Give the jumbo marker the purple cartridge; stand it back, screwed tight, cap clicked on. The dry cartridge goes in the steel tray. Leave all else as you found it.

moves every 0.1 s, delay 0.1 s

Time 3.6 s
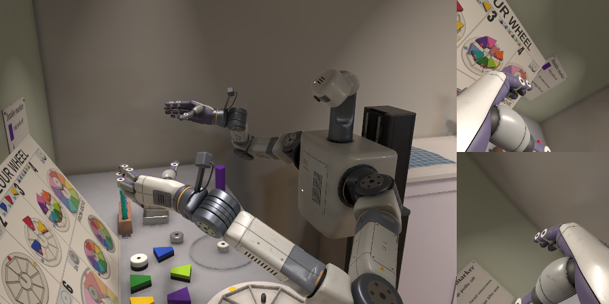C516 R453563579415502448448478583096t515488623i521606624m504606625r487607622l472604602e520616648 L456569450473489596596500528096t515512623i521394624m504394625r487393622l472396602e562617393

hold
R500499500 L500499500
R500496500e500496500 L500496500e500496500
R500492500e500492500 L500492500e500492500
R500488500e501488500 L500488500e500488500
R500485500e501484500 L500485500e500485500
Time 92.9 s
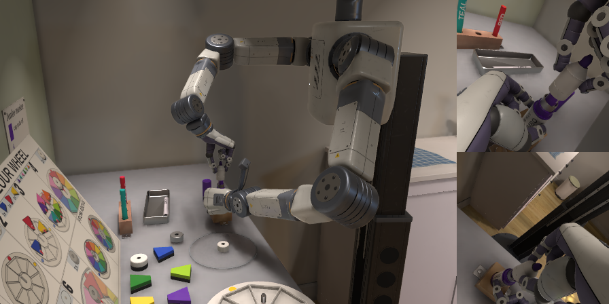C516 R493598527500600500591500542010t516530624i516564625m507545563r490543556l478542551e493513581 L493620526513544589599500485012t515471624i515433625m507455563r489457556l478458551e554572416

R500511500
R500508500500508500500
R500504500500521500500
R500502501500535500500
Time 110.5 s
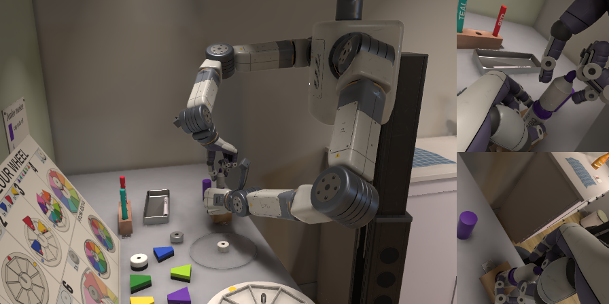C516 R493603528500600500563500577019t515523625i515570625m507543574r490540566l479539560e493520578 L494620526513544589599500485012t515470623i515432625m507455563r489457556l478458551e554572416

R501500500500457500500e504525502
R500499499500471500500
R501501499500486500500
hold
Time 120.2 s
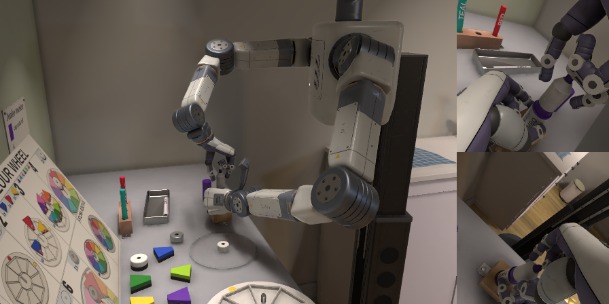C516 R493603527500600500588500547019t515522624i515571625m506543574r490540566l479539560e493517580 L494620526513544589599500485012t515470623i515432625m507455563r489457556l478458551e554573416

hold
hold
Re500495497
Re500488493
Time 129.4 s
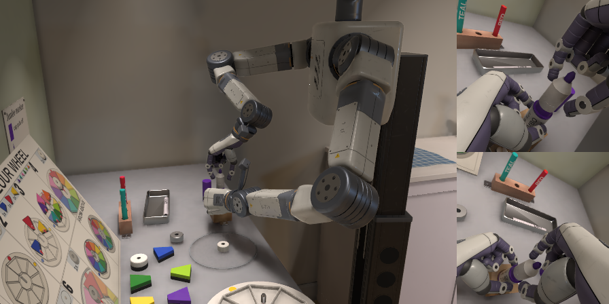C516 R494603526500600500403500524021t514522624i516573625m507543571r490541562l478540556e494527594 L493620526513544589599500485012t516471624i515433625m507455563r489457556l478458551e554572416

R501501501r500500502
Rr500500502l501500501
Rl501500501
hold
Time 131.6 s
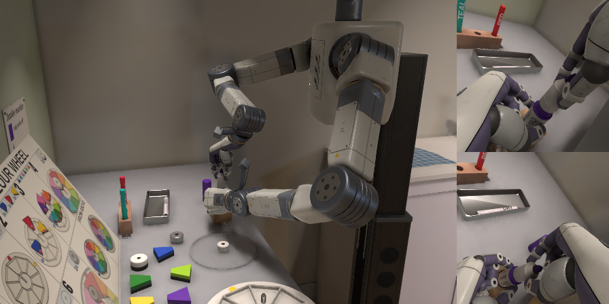C516 R493604527500600500431500573008t507530624i517562625m507544567r490540560l479540554e496537586 L494620526513544589599500485012t515471624i515433625m507455563r489457556l478458551e554572415

hold
Rt513525491i503477491l500500499
Rt505509498i501492498m500500501r500500501l500499501
Rt499499500i499501500
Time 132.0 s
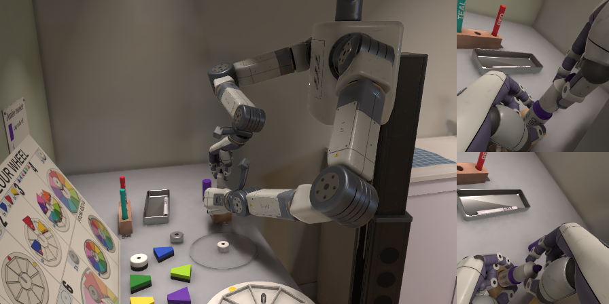C516 R493604527500600500431500572008t509530624i521562626m507544565r490541557l478541553e496536586 L494620526513544589599500485012t515471624i515433625m507455563r489457556l478458551e554572415

R501500500500501500500t498496500i496503500r500499501
R501500500t500495500i498504500m500500501 Lt505462483i509544476
Rt505485500i498515499m500499504r500500503l501500502
Rt506488500i497516499m500500505r500500504
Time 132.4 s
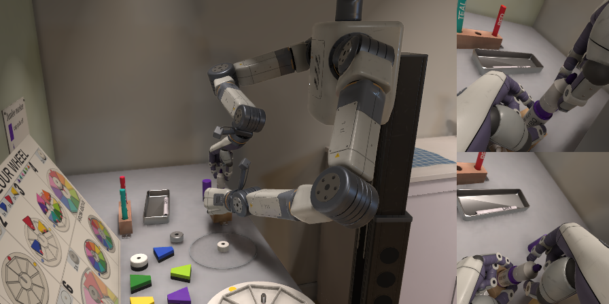C516 R494603527500600500432500573015t508526624i518567626m507544567r490540559l478540554e496537586 L494620526513544589599500485012t515471624i515433625m507455563r489457556l478458551e554572416

Rt506493500i498509499m500500506r500499503
Ri499501500r500500502l500500502
Ri500497500m500500503r500500502
R500499500r500500502l500500502
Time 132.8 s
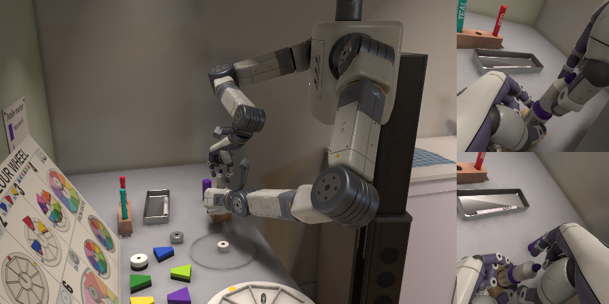C516 R494603527500600500432500573030t514516624i515578625m507544573r490539563l479540556e496537586 L494620526513544589599500485012t515471624i515433625m507455563r489457556l478458551e554572416

R500495500r500500502l500500502
R500489500
R500480500r500501501e496483499
R499472501r500501501e493468498
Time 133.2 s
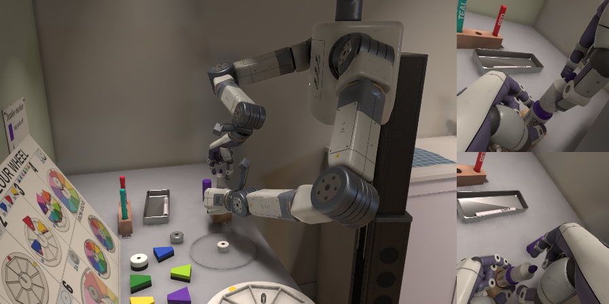C516 R494600527500600500432500573029t514516624i515577625m507544574r490540565l478540559e496536586 L494620526513544589599500485012t515471624i515433625m507455563r489457556l478458551e554572416

R496471510l501499501e492456506
R492477521e496463518
R486487536e501476535
R483498545e506493546
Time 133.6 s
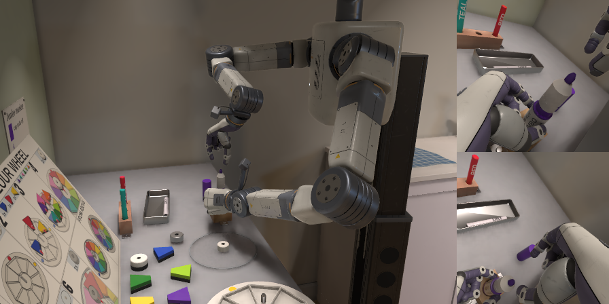C516 R491590532499600500432500573029t514516624i515577625m507544574r490540566l479539560e493521590 L494620526513544589599500485012t515471624i515433625m507455563r489457556l478458551e554572416

R481506549
R482512548
R484524540
R488535530
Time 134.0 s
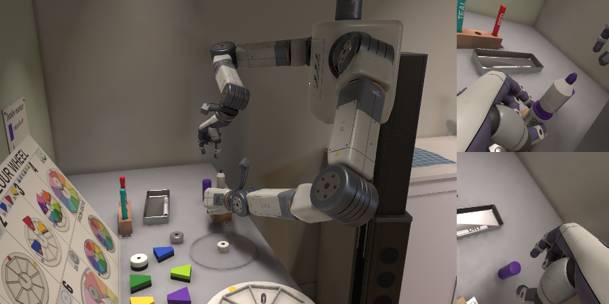C516 R483593552500600499432500573029t514516624i515577625m507544574r490540566l479539560e497519610 L494620526513544589599500485012t515471624i515433625m507455563r489457556l478458551e554572416

R493538518
R497534509e502515500
R499526503
R499516500
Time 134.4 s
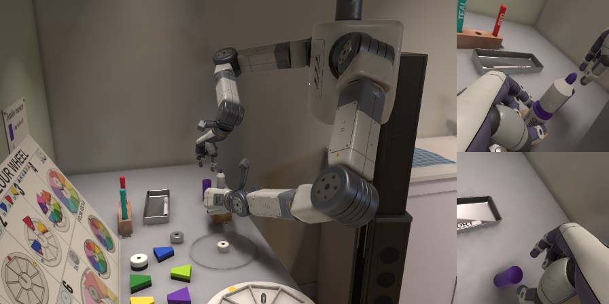C516 R481608559500600500432500573029t514516624i515577625m507544574r490540566l479539560e499525616 L493620526513544589599500485012t515471624i515433625m507455563r489457556l478458551e554572416

R500507500
hold
hold
hold
R500504500t501503500i500497500
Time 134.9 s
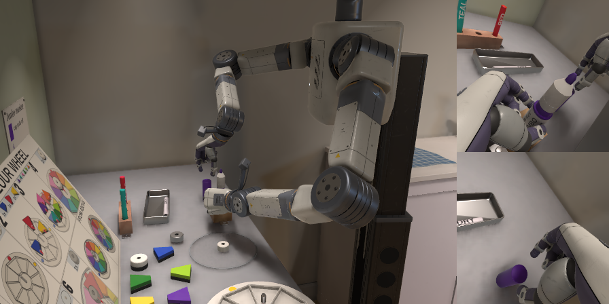C516 R481611559500600500432500573029t514516624i515577625m507544574r490540566l479539560e500528615 L494620526513544589599500485012t515471624i515433625m507455563r489457556l478458551e554572416

R501510500t501508500i500493500m500500499l500500499
R501517501t501503500i500498500m499500500l500501500
R501521501t501510499i501491499m500500499r500500499l500500499
R500524500t500498500i500502500m500500501r499500500l500500501
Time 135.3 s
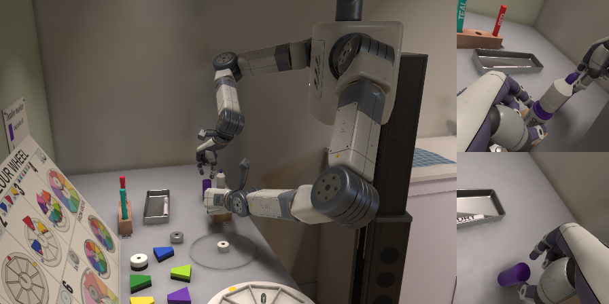C516 R481615560500600500432500573022t515521624i515572625m506544574r490540566l479539559e500530615 L494620526513544589599500485012t515471624i515433625m507455563r489457556l478458551e554572416

R500523500e500511493
R500518500i499505501r500500501
R500513500
hold
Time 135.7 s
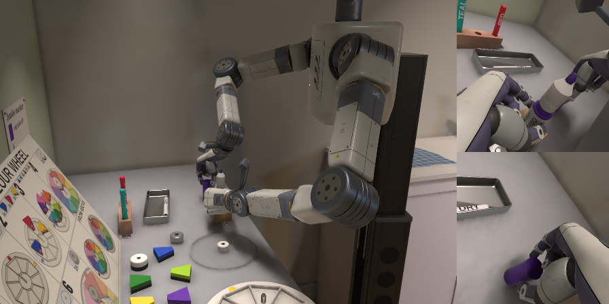C516 R481624560500600500432500573024t515520624i515574625m506544574r490540566l479539560e500535613 L494620526513544589599500485012t515471624i515433625m507455563r489457556l478458551e554573416

R500502500
R500500500
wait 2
Rt500505501i500494500
Lt506462482
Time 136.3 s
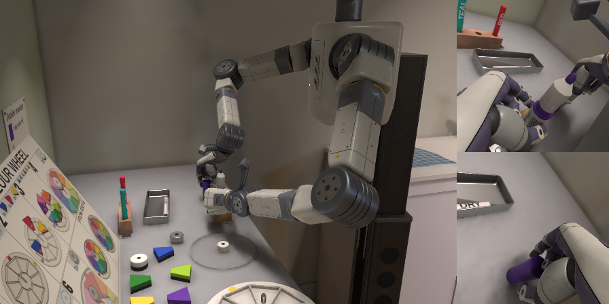C516 R481625560500600500432500573025t515520624i515575626m506544574r490540566l479539560e500536612 L494620526513544589599500485012t515471624i515433625m507455563r489457556l478458551e554573416

Rt500505500i500494499
Rt500505500i500494500
Rt500505500i500494500
Rt500504499i500496499l500500499
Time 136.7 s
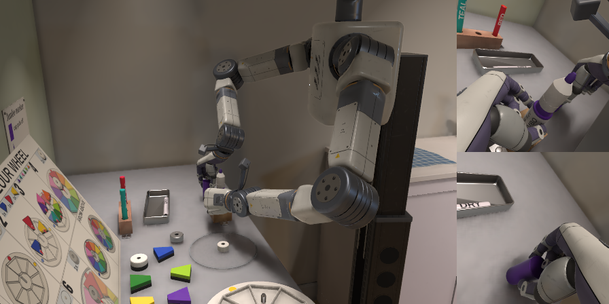C516 R481625560500600500432500573016t515525625i515568626m507544574r490540566l479539560e500536612 L494620526513544589599500485012t515471624i515433625m507455563r489457556l478458551e554573416

Rt501512497i502489497m500500497r500500497l500500498
Rt502519494i503483494l501500497
R500498500t502520494i503482494m500500497r500500497
R500493500t501521494i502480494m500500497r500500497l501501497
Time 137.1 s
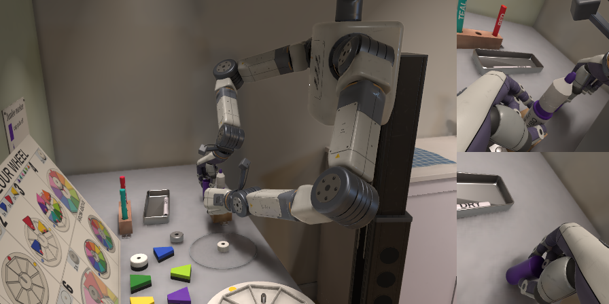C516 R481625560500600500432500573014t516527624i516567625m507544572r490540564l479539558e500536612 L494620526513544589599500485012t515471624i515433625m507455563r489457556l478458551e554573416

R500484500t501520494m500500497r500500497
R500474500i503480494m500500497r500500497l500500498
R500463500m500500497r500500497l500500498e498478508
R500454500e498473508
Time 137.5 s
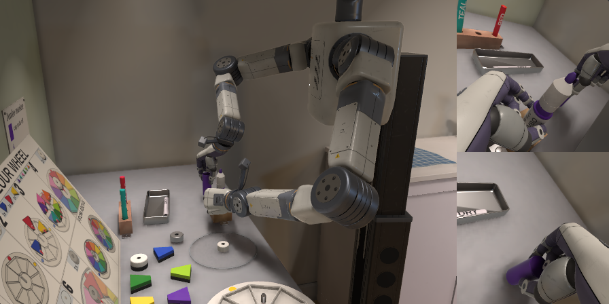C516 R481617560500600500432500573013t515527624i515566625m507544568r490540560l479540555e500533614 L494620526513544589599500485012t515471624i515433625m507455563r489457556l478458551e554573416

R500449500m500500497r500501497l500501498e499470509
R500447500e500469510
R502449495m500500497l500501498e499472504
R505451488r499501499e496473494
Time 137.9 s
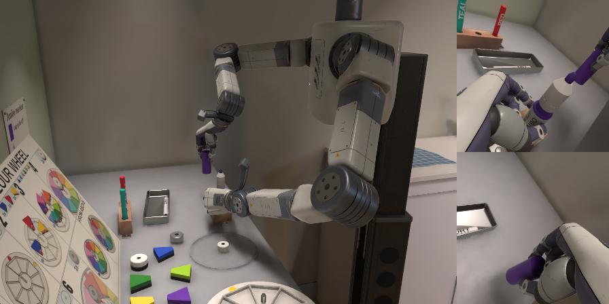C516 R481596559499600499432500573013t515527624i516566625m507544565r491541557l479541553e500521618 L494620526513544589599500485012t515471624i515433625m507455563r489457556l478458551e554572416

R509460476e491472479 Le501501500
R514471463m500501499r499501499l500501499e487468460
R517484455e486472448
R518495452e489489445
